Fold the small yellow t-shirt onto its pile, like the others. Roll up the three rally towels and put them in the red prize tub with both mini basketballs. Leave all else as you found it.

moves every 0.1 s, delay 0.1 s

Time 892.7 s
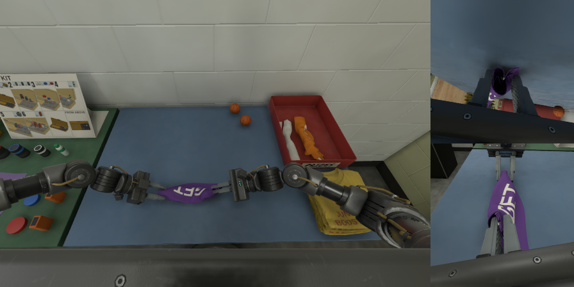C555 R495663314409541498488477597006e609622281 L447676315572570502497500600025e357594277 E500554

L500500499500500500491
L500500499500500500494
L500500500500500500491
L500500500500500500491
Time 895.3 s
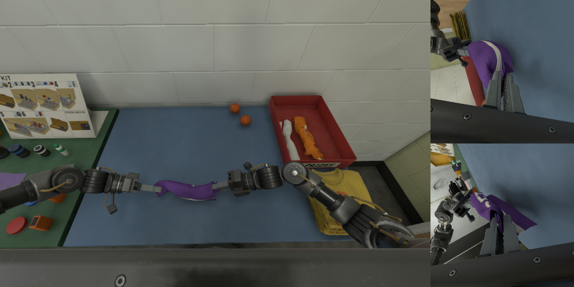C555 R495663315409541498539587471006e602631273 L446664314590544502457589516006e354596268 E500554

R500500501455520498500 L500499500460481498500
R500500501457519499500 L500499500462482498500
R500500501471513499500 L500499500475488498500
hold
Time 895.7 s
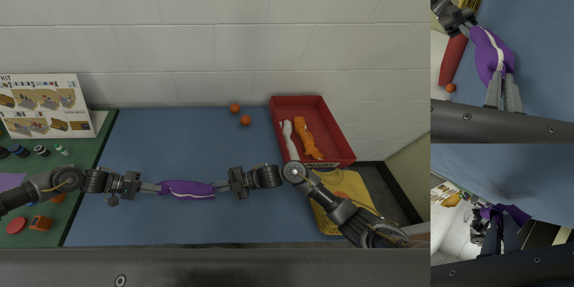C555 R495663316409541498527556422006e599632272 L446663314591542502461585463006e355598267 E500554

hold
hold
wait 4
L500500500499499500500
hold
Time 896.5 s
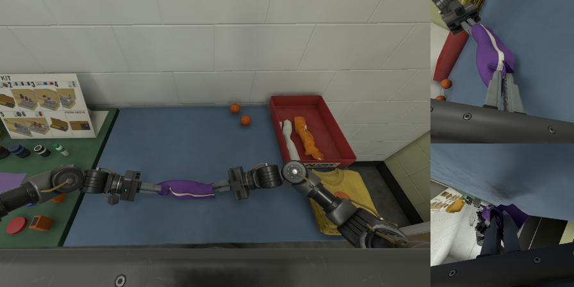C555 R495663316409541498527555421006e599633272 L446663314591542502462584462006e355598266 E500554

L500501500501500501500
R502504498503498497500 L501504498510505504500
R505509496507496495500 L502509496518510507500
R506512495510495493500 L503511495523513509500
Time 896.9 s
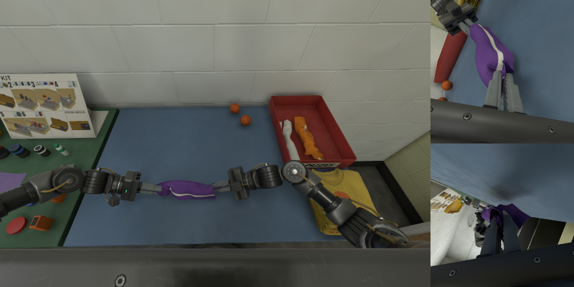C555 R496665315410544497531558424006e600632272 L447665313589546502456586475006e355597267 E500554

R506512494510495493500 L502511495523513510500e500496506
R504509492509496493500 L501510493518510509500e498495503
R503507489507496494500 L501509490513508507500
R501506486506496495500 L501509487510507506500
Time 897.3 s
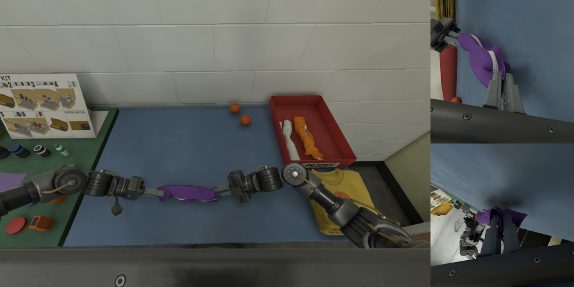C555 R497669312415552498541563434006e601632271 L448669310583555502445583504005e354596268 E500554

R501506486505496495500 L500508487509507506500
R501507487505496495500 L500508488509507507500
R501507488505497496513 L500507488509507506513
R501504492504498497500 L500504492506504504500
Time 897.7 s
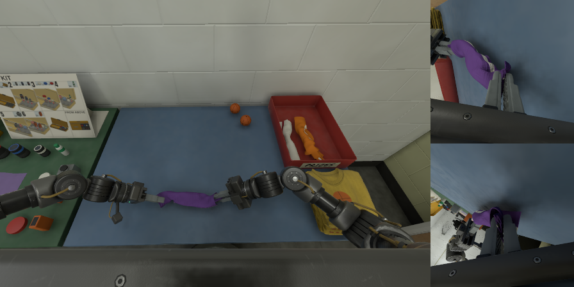C555 R498672307418558498548565441010e602632270 L448672305579562502439577520007e354596267 E500554

R501501496
R502499500 L499499500
R503499500 L497499500
R507496501501499500500 L493496500501501500500
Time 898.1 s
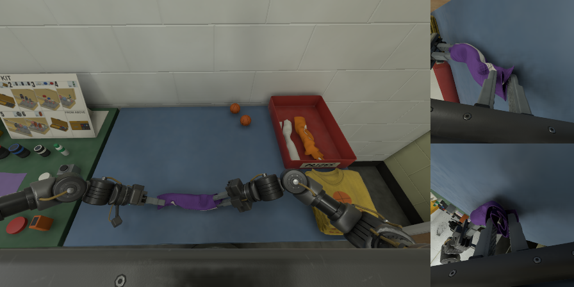C555 R498672306419559498549565443019e603632269 L447673304578563502438575523018e354596267 E500554

R511493500503498499500 L489493500501501501500
R514491501504497498500 L487491500502501501500
R514491500505495497500 L486491500503502502500
R513489501512490496500 L486490500508507503500
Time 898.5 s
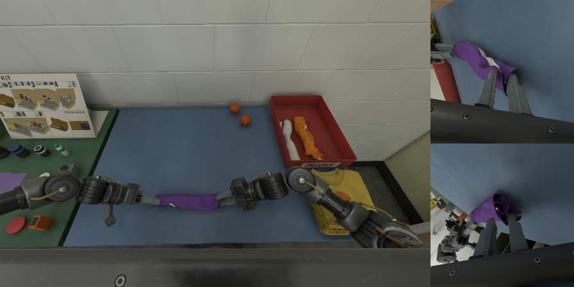C554 R503669306421561498553567448019e607629270 L442670304577564502438574526018e351592265 E500554

R511487501520484495500 L485488501513512504500
R511486502524480495500 L485487500515515505500
R510488501523480495500 L486487500515514505500
R507492500515486496500 L491491500510509504500
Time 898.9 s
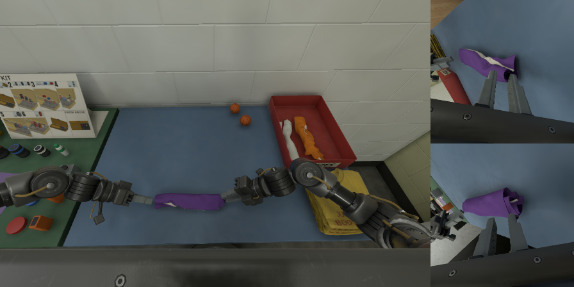C555 R508664306426567498566573484019e611625275 L436665305573568502440562550018e348585264 E500554

L496497500504504502500
R500499500501499500500 L500500500
R500500501
hold
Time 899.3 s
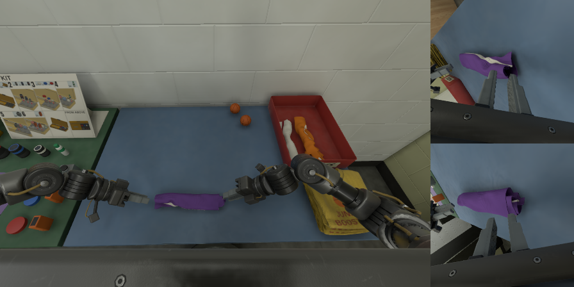C555 R509663306427568498568573491019e611624277 L435664305572570502441559555018e348584264 E500554

hold
R497497499505495498505 L494495499500500501505
R494494498510490496509 L487491498501500502510
R491491498512488496500 L483489498501501504500
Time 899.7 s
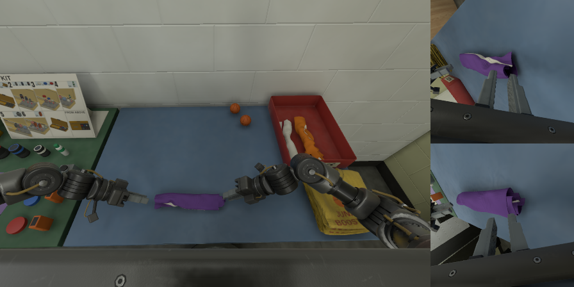C555 R507662306429570498570571500022e610623279 L433662304571571502440558555028e346582263 E500554

R491492498512488495510 L483490497501501504507
R491493498512488495500 L484489497501501504500
R491494499512487495505 L484489497501501504505
R491495499511487495500 L485489497501501504500
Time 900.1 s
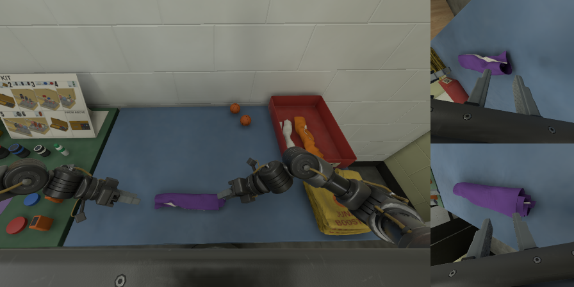C555 R504659306434575499573565524037e605622286 L426658303567575502438554557040e344576260 E500554

R490495499511487495505e487490524 L486490497501502504505
R490496499510487495500e490485527 L487490497501502504500
R490498499510487495503e489483528 L488490497500502504506
R490499500510487495500e486487524 L489490496500501505500
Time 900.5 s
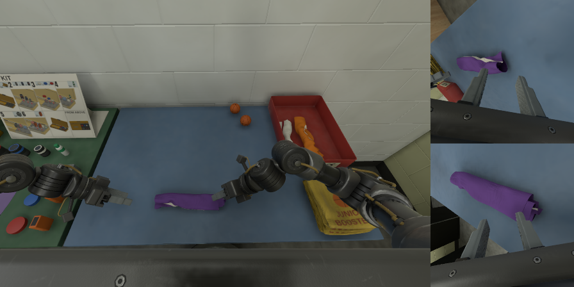C555 R500657305439579499570555546045e600617296 L421654302562578502436550559051e342571258 E500554

R489499499510487495504e484487524 L489490496501501505506
R489500500509487495500e483484525 L490490496502502505500
R489500499509486495503e482482526 L490490496501502504507
R488500500509486495500e479484523 L490490496501502504500
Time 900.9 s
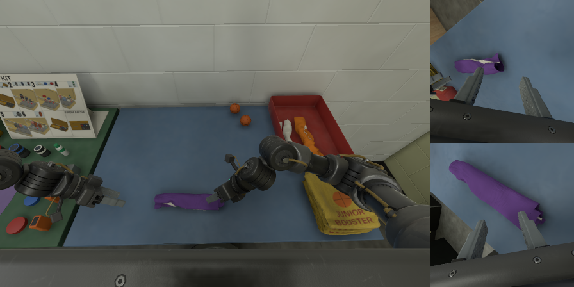C554 R496657305445584499563542565052e593611306 L417650301557582502434545561064e341567256 E500554

R488500500508486495504e477484522 L490490496501502505505
R488501500508487495500e477481522 L490490496502503505500
R488501500508487495504e476480522 L491491495501503505507
R487501499508486495500e474482520 L491491495501503505500
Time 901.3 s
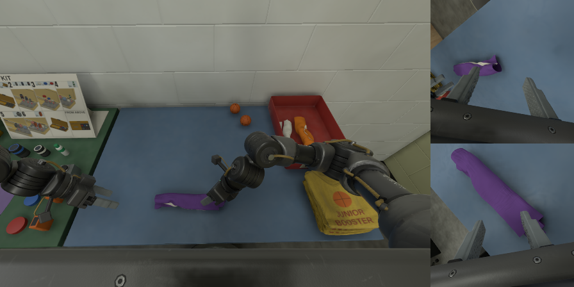C555 R490658305451587499552530580060e584604315 L413646299552586501434539564076e340563254 E500554

R487502499507486495503e472483517 L492491495501503505505
R487503500507486494500e471484515 L492490495502503505500
R486503501507486494504e470483514 L492490494501503505507
R486503500507486495500e470484512 L492491495501503505500
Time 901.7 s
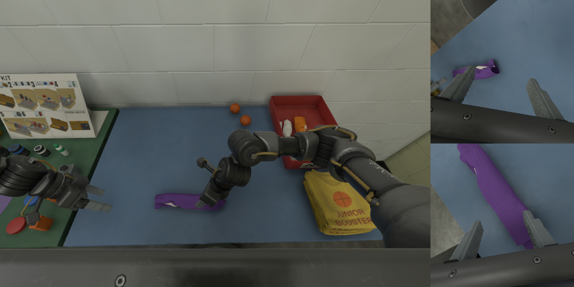C555 R485659305459591499537518591067e573598321 L410642297546589501434533567087e339560252 E500554

R486503500506486495504e471483511 L493491495501503505506
R486504500506486495500e470486508 L493491495502503505500
R485505500505486494503e469488506 L494491494502503505506
R485506500505486494500e468486506 L494491493501504506500
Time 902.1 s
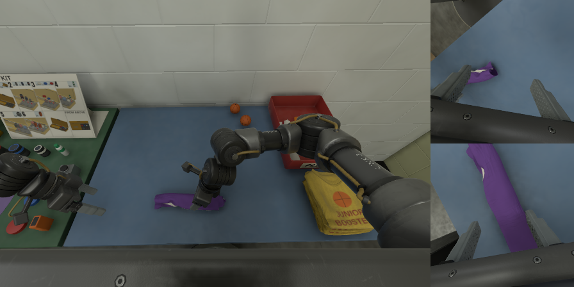C555 R479661305465594499519508598074e561592324 L407639295539592502434527571099e339558251 E500554

R485505500505486494504e467481506 L495491493501504506506
R485507501505486495500e468483503 L496491495501504505500
R485507501504487495500 L497492495501504505500
R490505500503492497500 L498495496
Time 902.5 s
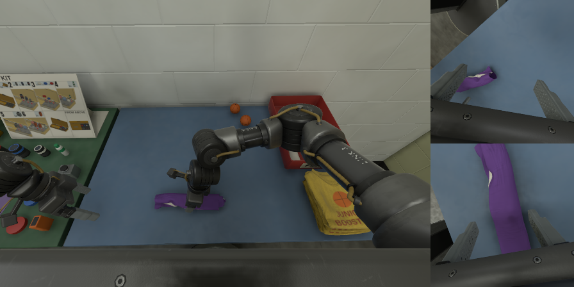C555 R473664306473596499501501600078e548586326 L405635292532595501437521575105e339557251 E500554

hold
R501500500500499500500 L500499499
hold
R500500501500500500500
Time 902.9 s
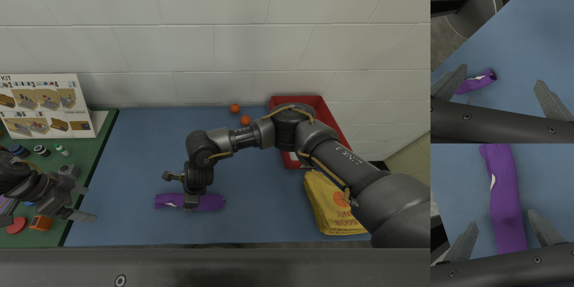C555 R472664305474597499497500600078e546586326 L404635292531595501437520575105e339557251 E500554

hold
R499503500
R500509500
R500515501
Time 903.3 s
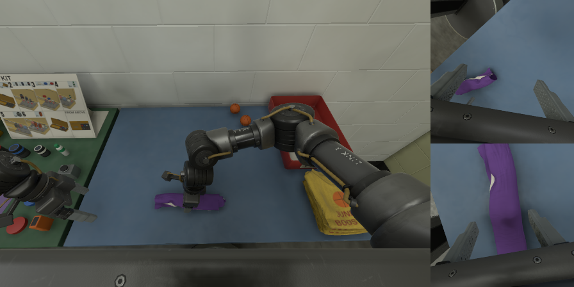C555 R472665306474597499497500600078e546587325 L405635292531595501437520575105e339557251 E500554

R499517501
R499516501
R499516501
R499517501
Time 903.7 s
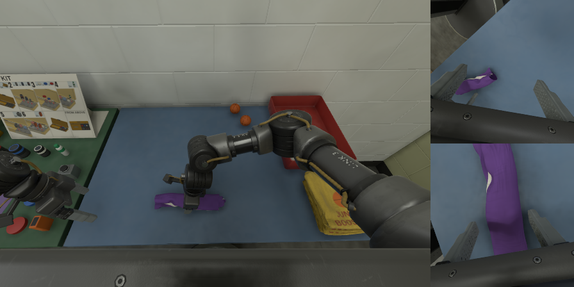C555 R471672306474597499497500600078e546591323 L405635292531595501437520575105e339557251 E500554

R499516501
R499512501
hold
R500502500
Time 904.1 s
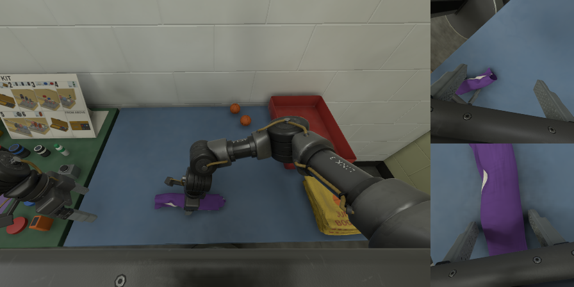C555 R471677307474597499497500600078e546594322 L405635292531595501437520575105e339557251 E500554

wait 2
R501500500500500500460
R501500500500500500460
R500499500500500500460
R500499500500500500460
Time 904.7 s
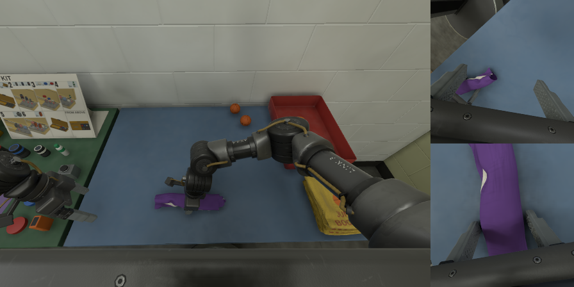C555 R471677307474597499497500600057e546594322 L405635292531595501437520575105e339557251 E500554

R500500500500500500490
R500500500500500500490
R500500500500500500490
R500500500500500500490
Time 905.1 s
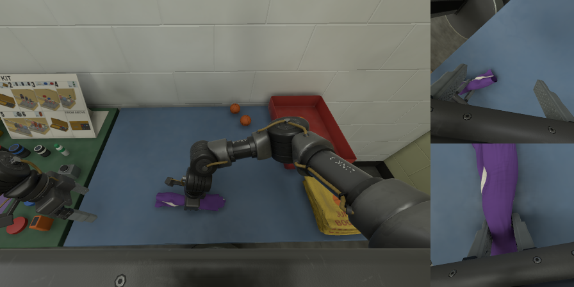C555 R471677307474597499497500600040e546594322 L405635292531595501437520575105e339557251 E500554

R500500500500500500490
R500500499500500500490
R500500500500500500490
R501500500500500500491
